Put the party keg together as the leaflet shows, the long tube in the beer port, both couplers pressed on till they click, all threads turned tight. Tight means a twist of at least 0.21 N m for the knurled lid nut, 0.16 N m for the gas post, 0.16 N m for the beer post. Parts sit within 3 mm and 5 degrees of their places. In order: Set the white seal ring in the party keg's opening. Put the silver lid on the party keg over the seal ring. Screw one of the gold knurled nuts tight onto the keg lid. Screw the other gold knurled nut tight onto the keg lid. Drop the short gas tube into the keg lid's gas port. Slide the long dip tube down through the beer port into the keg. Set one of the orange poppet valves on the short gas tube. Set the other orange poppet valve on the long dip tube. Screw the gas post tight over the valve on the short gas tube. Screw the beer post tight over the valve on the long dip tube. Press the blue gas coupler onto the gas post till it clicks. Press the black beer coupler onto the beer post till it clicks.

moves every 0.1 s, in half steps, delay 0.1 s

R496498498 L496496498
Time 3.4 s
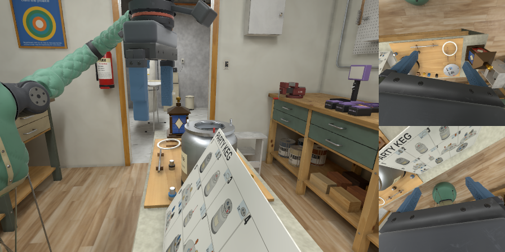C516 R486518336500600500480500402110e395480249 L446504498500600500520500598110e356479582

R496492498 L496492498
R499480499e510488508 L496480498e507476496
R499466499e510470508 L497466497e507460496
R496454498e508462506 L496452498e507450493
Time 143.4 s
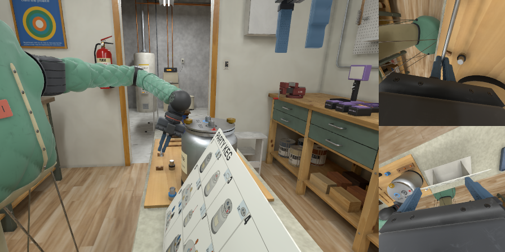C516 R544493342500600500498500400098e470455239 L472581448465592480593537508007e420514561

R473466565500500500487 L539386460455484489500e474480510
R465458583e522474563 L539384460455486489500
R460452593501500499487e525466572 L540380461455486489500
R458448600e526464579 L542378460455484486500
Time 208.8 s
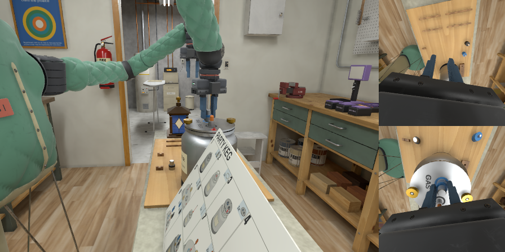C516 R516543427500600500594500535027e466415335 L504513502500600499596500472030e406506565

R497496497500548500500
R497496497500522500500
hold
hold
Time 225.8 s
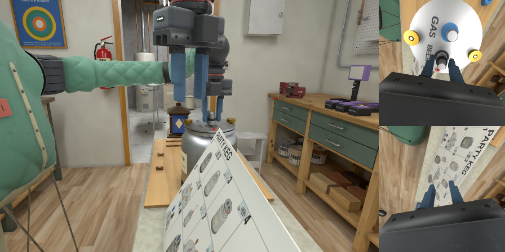C516 R500513337499600500576500565034e437420234 L518542412500600500597500525034e471507527

L499496499500390500500
L496496498500392500500e503494497
L496498498500392500500
L499498499500392500500
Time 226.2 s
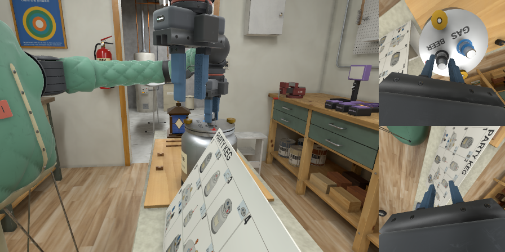C516 R501513337499600500576500565034e437421234 L518542412500600500546500589034e470505527

L499498499500392500500
L497496500500390500500e505494493
L497496500500392500500
L497496500501392499500
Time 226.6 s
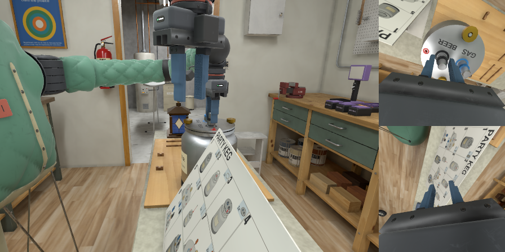C516 R501513337499600500576500565034e437420234 L518542411500600500465500594034e470504527

L496498498501392499500e503494497
L497498497500392500500
L499496499500404500500
L499496499500424500466
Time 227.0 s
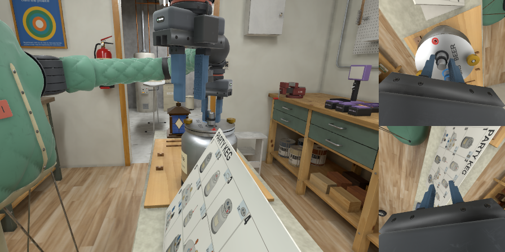C516 R500513337499600500576500565034e437421234 L518542411500600500407500536034e470502527

L497498500500450500500
hold
hold
L499496499501500499500
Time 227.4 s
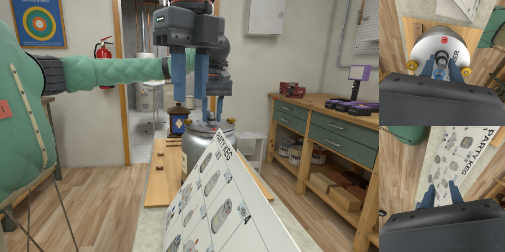C516 R501513337499600500576500565034e437421234 L518542412499600500400499499034e470502527

hold
hold
hold
hold
L497498497500516500500
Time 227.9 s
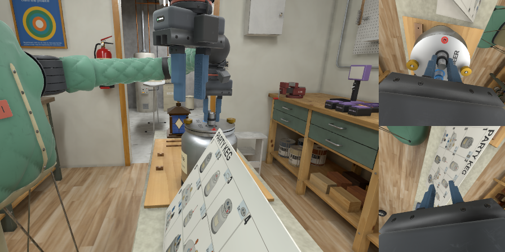C516 R500513337499600500576500565034e437421234 L518542412500600500400500499026e470502527

L497498497500542500500e506504495
L497498497499570501500
L497498497499594501500
L497498497500606500500e506510495
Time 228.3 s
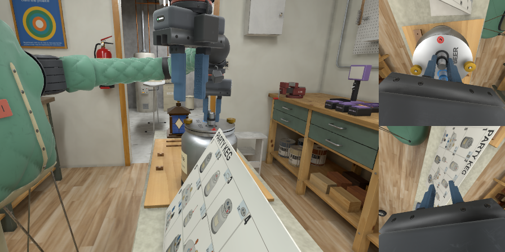C516 R501513337499600500576500565034e437421234 L518542412500600500404500529026e470502527

L497498497499608501500
L497498497499610501500
L496498498500608500500e504508496
L496498498500612500500
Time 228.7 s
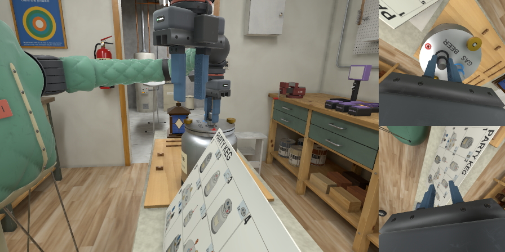C516 R500513337499600500576500565034e437421234 L518542412500600500456500590026e470504527

L499498499499610501500
L499498499499612501500
L497498497500610500500e506510495
L499498499500608500500
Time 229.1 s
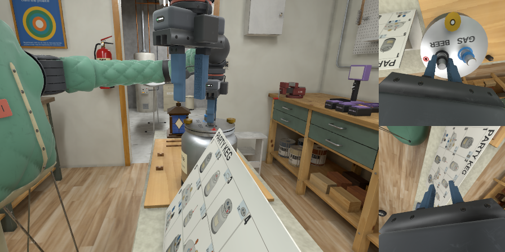C516 R500513337499600500576500565034e437421234 L518542412500600500538500593026e471506527

L499498499500608500500
L497498500500610500500e506512495
L497498500500610500500
L497498500500608500500e506508495
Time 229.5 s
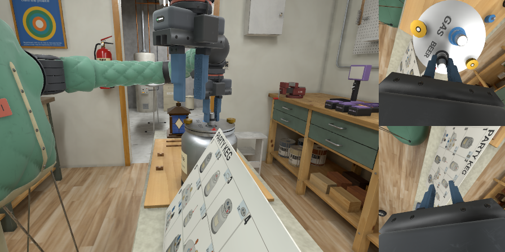C516 R500513337499600500576500565034e437420234 L518542411500600500594500533026e471507527

L499498499501608501500
L499498499500608500500
L499498499499610501500e504506496
L497498500501610501500
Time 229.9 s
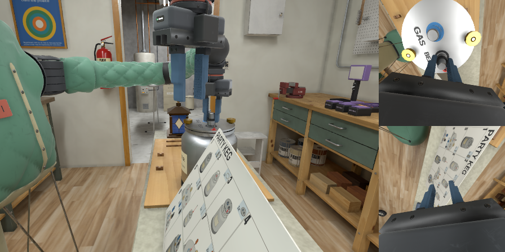C516 R500513337499600500576500565034e437421234 L518542411501600500588499453026e471509527

L497498500500610500500
L499498499500608500500
L499498499500610500500e504506496
L499498499500610500500
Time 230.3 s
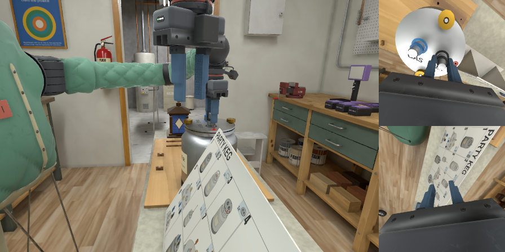C516 R501513337499600500576500565034e437421234 L518542411500600500524500403026e471510526

L499498499500610500500
L499498499500610500500
L499498499500600500500e506506492
L499498499500582500500
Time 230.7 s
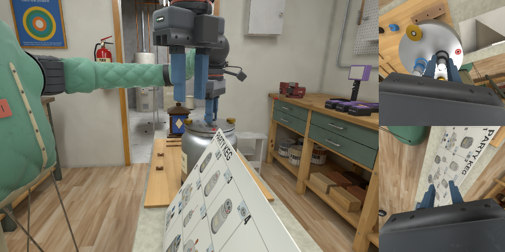C516 R500513337499600500576500565034e437421234 L518542412500600500444500417026e471511526

L499498499500554500500
L499498499500526500500
hold
hold
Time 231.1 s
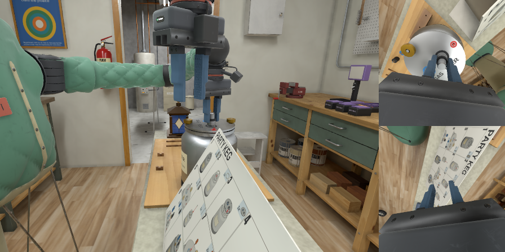C516 R500513337499600500576500565034e437420234 L518542412500600500414500449026e471511526

L499498499500500500510
L499498499500500500508
hold
L496496498
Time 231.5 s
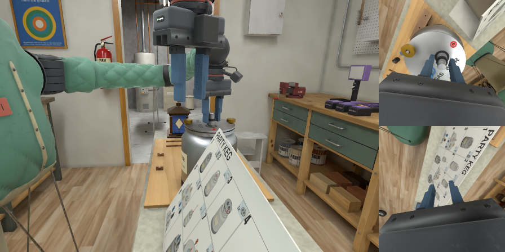C516 R501513337499600500576500565034e437420234 L518543411500600500414500449036e471511526

L496496498500496500500
L497496500500474500500
L497496500500448500500
L499496499500422500500e504498496
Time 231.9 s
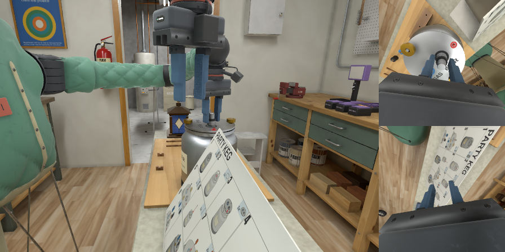C516 R500513337499600500576500565034e437420234 L518542411500600500419500442034e471511526

L499498499500402500500
L497498500500394500500
L497496500501392499500e503494497
Re512506505 L497498497501392499500
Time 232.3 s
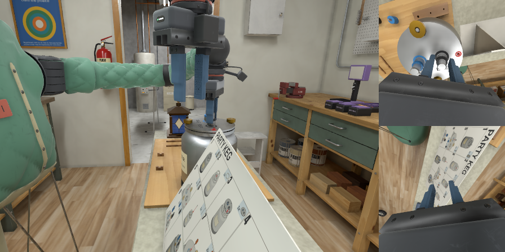C516 R501513337499600500576500565034e437421234 L518542412500600499475499403034e471511526

L497496497500392500500
L497498500500392500500e503500497
L500494500500390500500
L497496500500390500500
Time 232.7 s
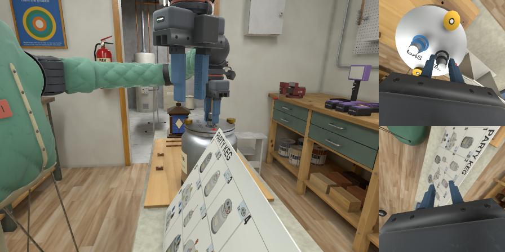C516 R501513337499600500576500565034e437421234 L518542411500600500555500416034e471509527

L496498498501392499500e506494497
L499498499501392499500
L499498499500388500500
L497498500500392500500e502498496
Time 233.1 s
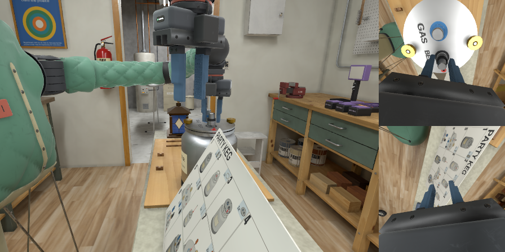C516 R500513337499600500576500565034e437421234 L518542411500600500599500485034e471507527

L497496500500392500500
L499496499500392500500
L499498499500392500500e506498492
L499498499500388500500
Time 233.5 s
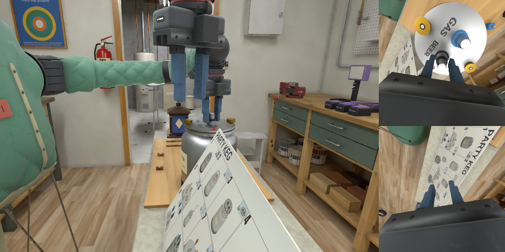C516 R500513337499600500576500565034e437421234 L518542412500600500578500563034e471507527

L497496500501390499500
L496496498501392499500e504496496
L497496497500392500500
L499496499500392500500
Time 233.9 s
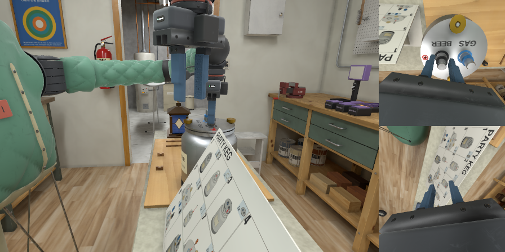C516 R501513337499600500576500565034e437421234 L518543411500600501505499600034e471505527

L497498500500390500500e501494499
L497498500500390500500
L497496500501392499500
L497496497501390499500
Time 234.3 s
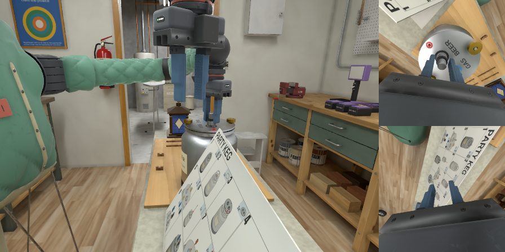C516 R501513337499600500576500565034e437420234 L518542412499600500429500571034e470503527

L497496497499404499500e501496499
L499498499499424499466
L497498500500454500500
L497498500500482500500
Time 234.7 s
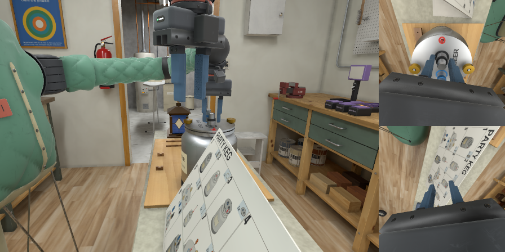C516 R500513337499600500576500565034e437420234 L518542411500600500400500507034e470502527

hold
hold
hold
hold
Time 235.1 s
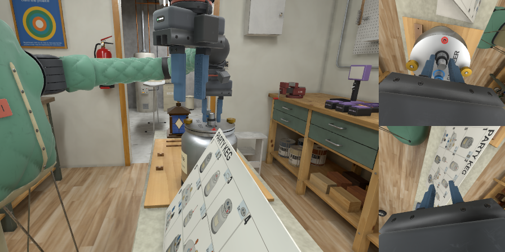C516 R501513337499600500576500565034e437420234 L518543412500600499400500499034e470502528

hold
hold
L499496499500518500500
L499496499500546500500
L499496499500574500500
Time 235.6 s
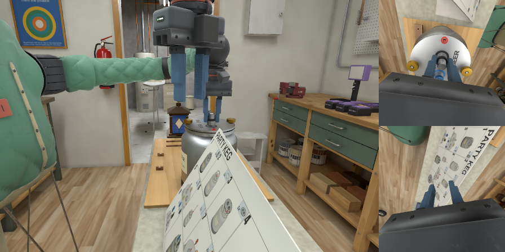C516 R500513337499600500576500565034e437420234 L518543412500600500400500504026e470502527

L499496499500596500500e506506495
L499496499500604500500
L499496499500610500500
L499496499500610500500e506508495
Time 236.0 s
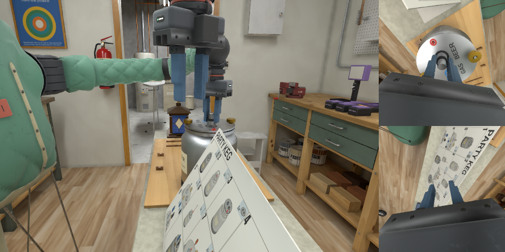C516 R500513337499600500576500565034e437420234 L518543412500600500425500566026e470503527

L499496499500610500500
L497496500500608500500
L497496500500610500500
L499496499500610500500e506510495
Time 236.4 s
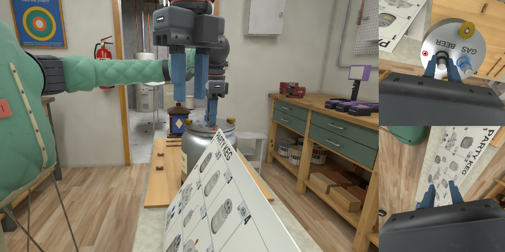C516 R501513337499600500576500565034e437421234 L518543412500600500499500600026e470505527

L499496499500610500500
L499496499500606500500
L499496499500610500500e506508495
L499496499500610500500
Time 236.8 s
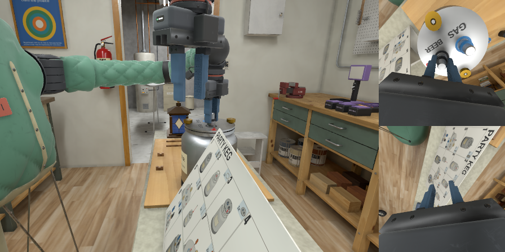C516 R500513337499600500576500565034e437420234 L518543412500600500573500568026e471507527

L497496500500610500500
L497496500501606501500e507508493
L499496499501610501500
L499496499499608501500e504506496
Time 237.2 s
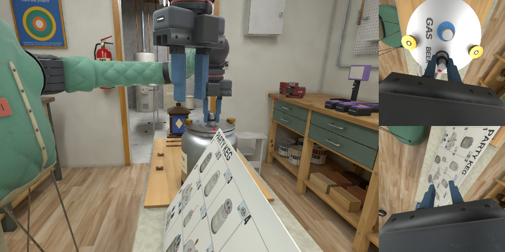C516 R501513337499600500576500565034e437420234 L518543412500600500600500490026e471508527

L499496499499610501500
L497496500500608500500
L499496499500606500500
L499496499500608500500e504504496
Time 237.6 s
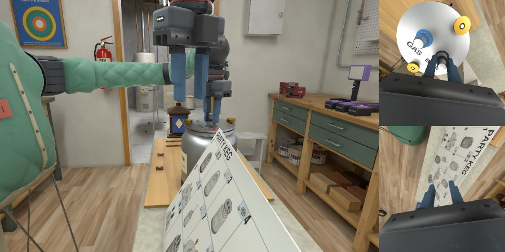C516 R500513337499600500576500565034e437421234 L518543412500600500559500419026e471509527

L499496499500608500500
L499496499500610500500
L499496499500608500500
L499496499500608500500e504506496
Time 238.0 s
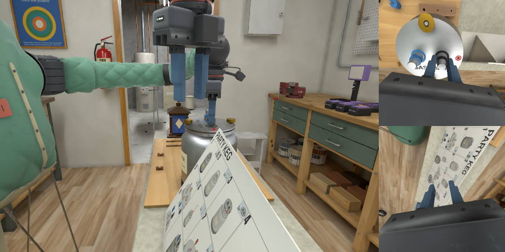C516 R500513337499600500576500565034e437420234 L518543412500600500480500402026e471510526

L499496499500598500500
L499496499500580500500
L499496499500552500500
L499496499500522500500
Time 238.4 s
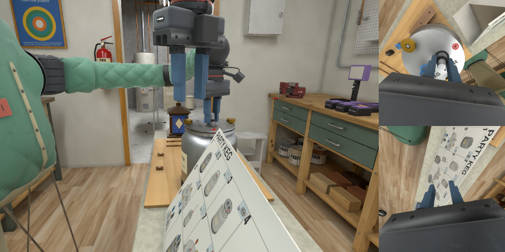C516 R500513337499600500576500565034e437420234 L518543412500600500420500440026e471511526

hold
L499496499500500500500
hold
hold
L499496499500498500510
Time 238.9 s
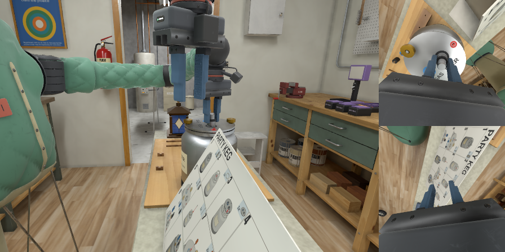C516 R500513337499600500576500565034e437420234 L518543412500600500414500449026e471512526

L499496499500498500508
hold
L496498498
L496498498500486500500
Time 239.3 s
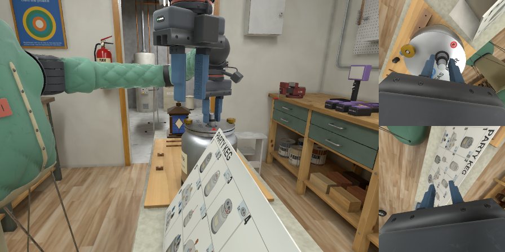C516 R501513337499600500576500565034e437420234 L518543411500600500414500449034e471512526

L497498500500462500500
L497496500500434500500e503498497
L497496500500410500500
L499496499500396500500
